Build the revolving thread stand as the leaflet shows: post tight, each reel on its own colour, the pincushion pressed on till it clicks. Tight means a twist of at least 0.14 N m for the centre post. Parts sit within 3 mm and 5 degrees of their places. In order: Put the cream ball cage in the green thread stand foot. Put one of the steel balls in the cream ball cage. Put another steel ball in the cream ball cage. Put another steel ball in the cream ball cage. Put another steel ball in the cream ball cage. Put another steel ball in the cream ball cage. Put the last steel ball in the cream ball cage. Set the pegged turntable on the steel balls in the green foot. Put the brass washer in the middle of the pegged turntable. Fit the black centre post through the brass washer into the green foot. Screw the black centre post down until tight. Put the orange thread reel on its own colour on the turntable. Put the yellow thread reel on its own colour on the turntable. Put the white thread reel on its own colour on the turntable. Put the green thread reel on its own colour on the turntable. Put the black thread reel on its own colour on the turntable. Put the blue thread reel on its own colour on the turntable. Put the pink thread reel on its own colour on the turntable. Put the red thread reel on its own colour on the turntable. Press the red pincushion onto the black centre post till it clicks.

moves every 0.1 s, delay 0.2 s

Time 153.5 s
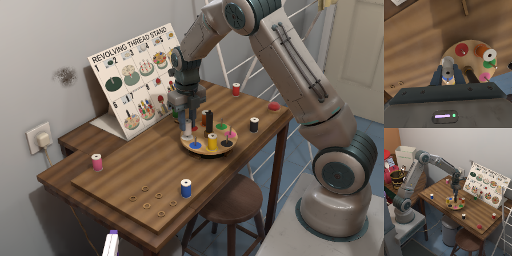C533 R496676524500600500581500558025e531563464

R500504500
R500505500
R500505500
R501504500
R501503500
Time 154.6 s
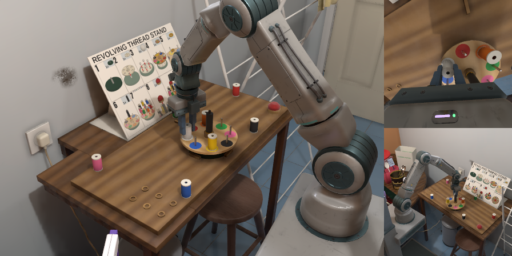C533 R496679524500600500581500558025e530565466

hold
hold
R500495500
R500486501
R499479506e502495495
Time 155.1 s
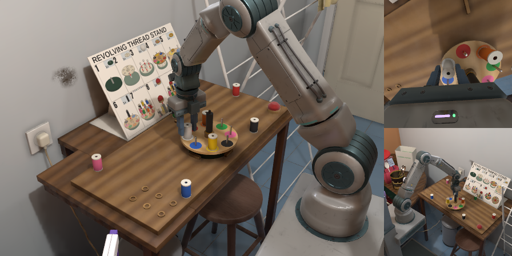C533 R496680524500600500581500558036e530565466

R496476516
R493481529500500500506
R492492542
R490502550500501499500
R489507552
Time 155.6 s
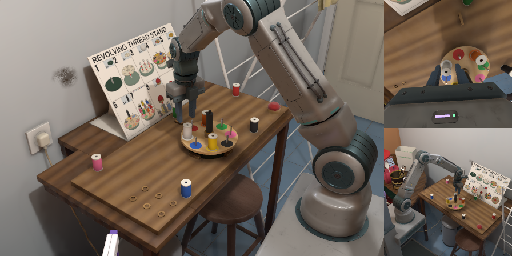C533 R494670531500600500581500558038e530564466

R489509552500501500500
R490509552
R490512547
R491517539501501501500
R494518527
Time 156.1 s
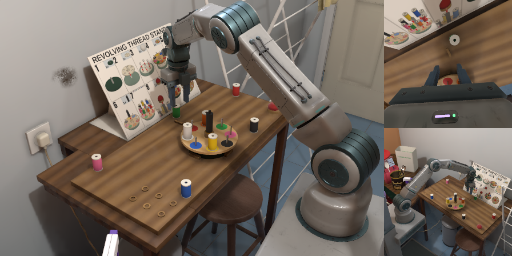C533 R488673559501600499582500557042e525584486

R497516515
R499510506
R499505501500500500500
hold
hold
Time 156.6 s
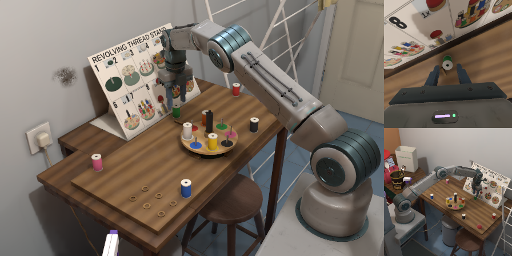C533 R486681572500600500583500556042e525599496

hold
hold
R500506501
R499512501
R499516501
R500516500
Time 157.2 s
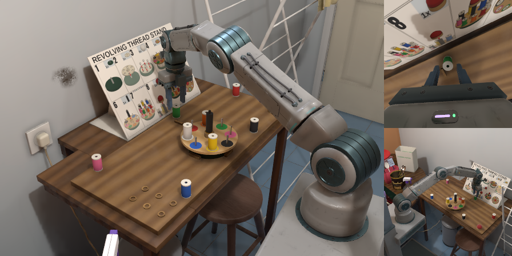C533 R485682572500600500583500556042e525600497

R501513500
R500509500
R500505500
hold
hold
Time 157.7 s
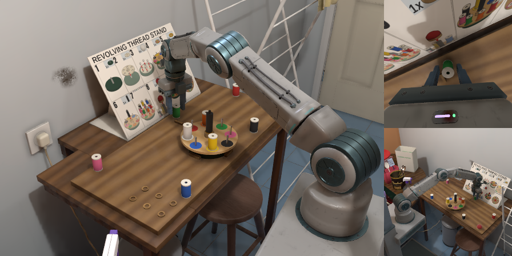C533 R485689572500600500583500556042e524604498

R500499500500500500460
R500499500500500500460
R500500500500500500463
hold
hold
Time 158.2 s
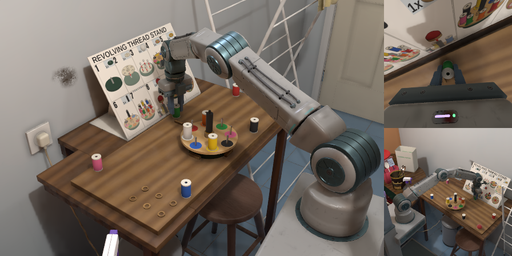C533 R485689572500600500583500556025e524604498

hold
R501492500
R502482498
R506470495
R511463490
R519463483
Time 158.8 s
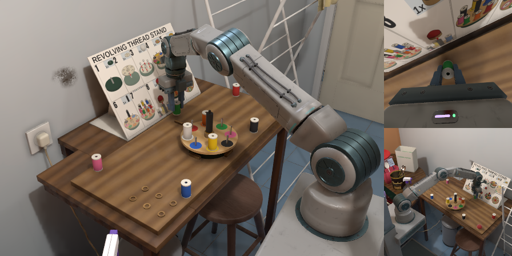C533 R486684572500600500583500556025e524602497

R526467477500499500500
R532474473e512456473
R535481471
R535486469499499499500
R537490468
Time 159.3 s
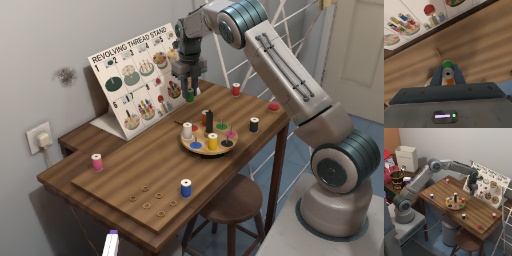C533 R499667561500600501582500557025e530579486

R537495468
R535499469500499500500
R530506475
R523513481
R513515489
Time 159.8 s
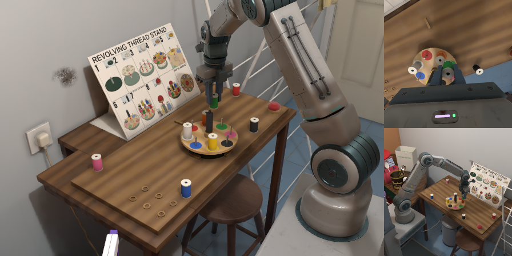C533 R517664545500600500581500558025e541561473

R505512495
R501507499
hold
hold
hold
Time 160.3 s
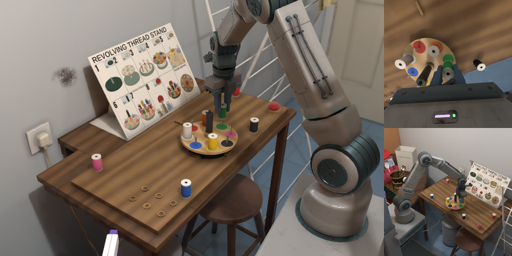C533 R524670540500600500581500558025e543559472

hold
R500500500
R501501501
R501503502
R500503502
R500503501
R500504500
R500505500
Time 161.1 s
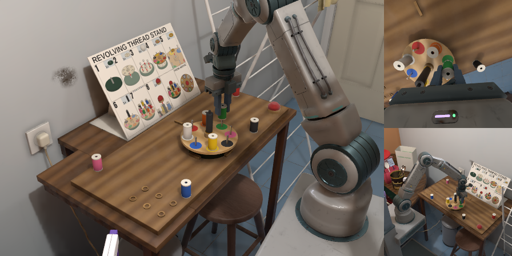C533 R524671541500600500581500558025e543560473

R500505500
R500505500
R500505500
R500505500
R500505500
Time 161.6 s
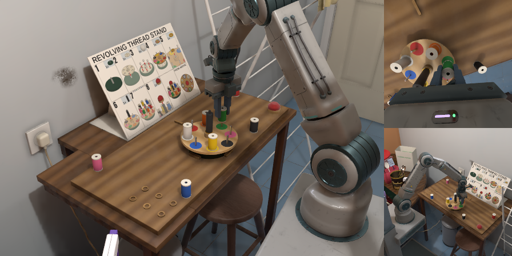C533 R524674541500600500581500558025e542561474

R500505500
R500505500
R501505500
R501505499
R500505499
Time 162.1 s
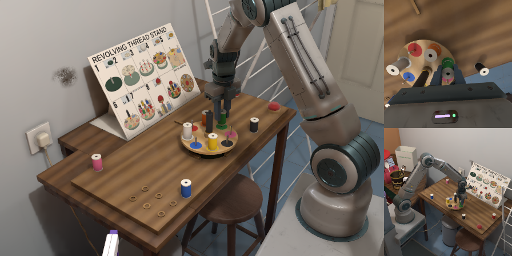C533 R524677541500600500581500558025e541562475

R500504500
R500504501
R500503500
R500502500
hold
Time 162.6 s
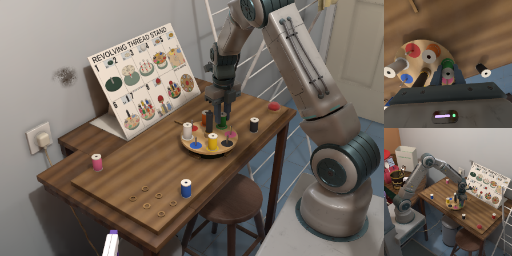C533 R524679541500600500581500558025e541563476

hold
hold
R500500500500500500511
hold
hold
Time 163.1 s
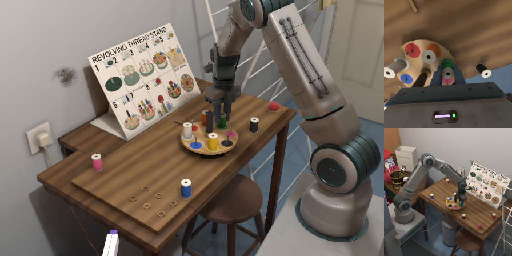C533 R524680541500600500581500558025e540563476

hold
R500495500
R500487500
R503478501
R508473502
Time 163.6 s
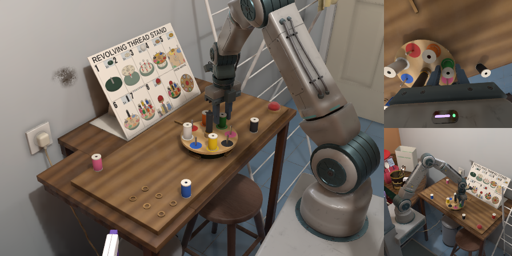C533 R524678541500600500581500558036e541563476

R517478505500501500506
R530490509
R539502512
R545512513499501500500
R542518512
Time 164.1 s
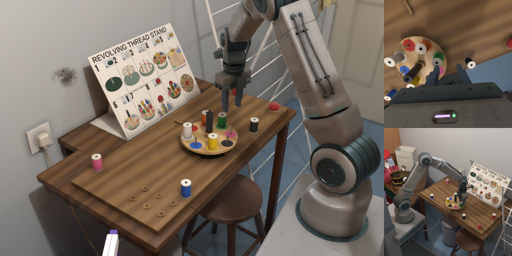C533 R534669544500600501582500558042e547558473

R534522511500501500500
R523521507
R512517503
R504510501e497505506
R501504500e496503502
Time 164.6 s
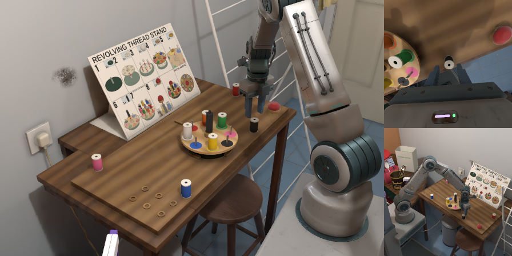C533 R551678549500600500583500556042e553562483

R500501500
hold
hold
hold
R500506499
R500512499
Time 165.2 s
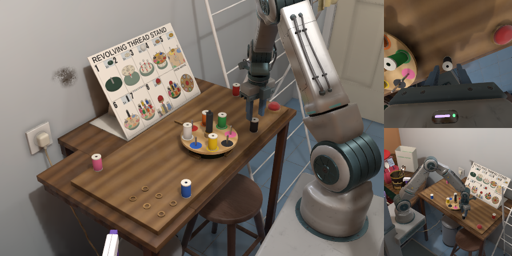C533 R552681550500600500583500556042e552563484

R499516499
R499516500
R500513500
R501509500
R501505500
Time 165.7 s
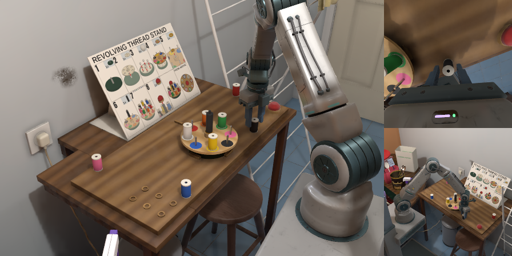C533 R552687549500600500583500556042e551566487

hold
hold
R499499500500500500460
R499499500500500500460
R500500500500500500466
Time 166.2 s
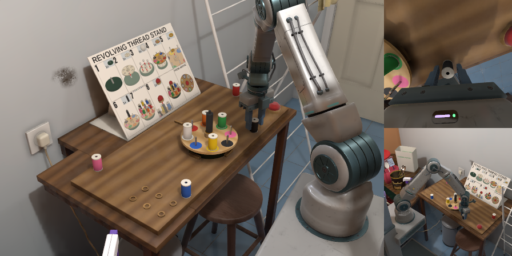C533 R552690549500600500583500556042e551567489

hold
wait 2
R499492499
R498483497
R494473492
R489467486
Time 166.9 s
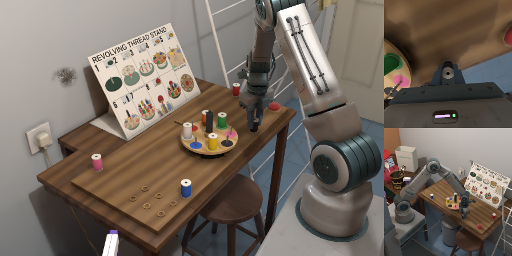C533 R552688549500600500583500556025e551567488

R482467477
R477472470500499500500
R474478467
R472483465499499500500
R471487463
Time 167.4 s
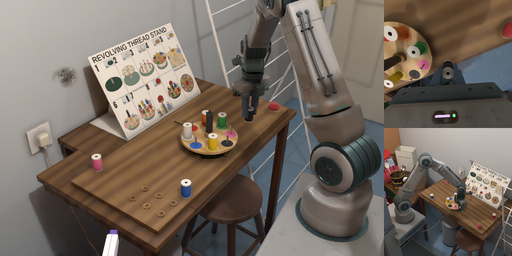C533 R545672540500600501582500557025e551556473

R472491464
R475498469500499500500
R480504476
R488509486
R495510494
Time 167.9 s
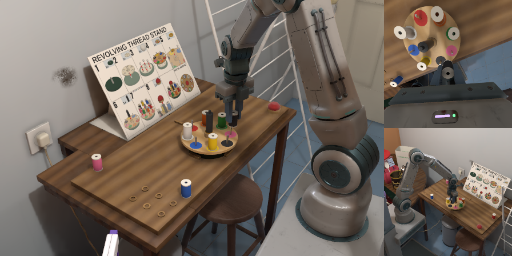C533 R531666522500600500582500558025e552550458

R499507498
hold
hold
hold
hold
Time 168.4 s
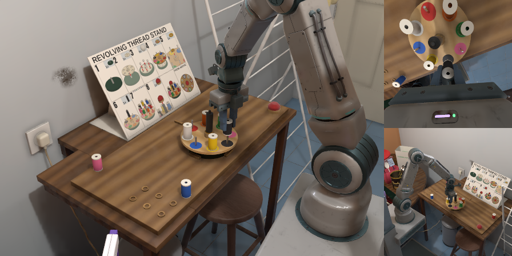C533 R527670516500600500581500558025e550550458

R500500500
R500501500
R501503500
R501503500
R501503500
R500504500
R500505500
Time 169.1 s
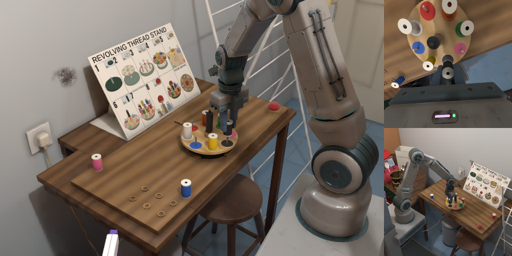C533 R527671516500600500581500558025e550550458

R500505500
R500505500
R500505500
R500505500
R500504500
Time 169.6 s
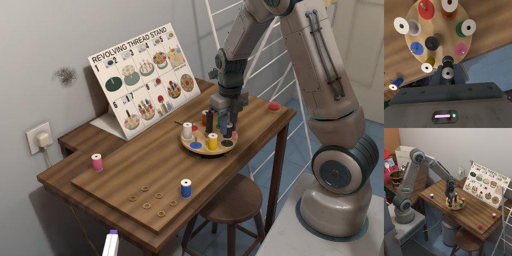C533 R527674516500600500581500558025e548551460

R500505500
R500505500
R500505500
R501505500
R501505500
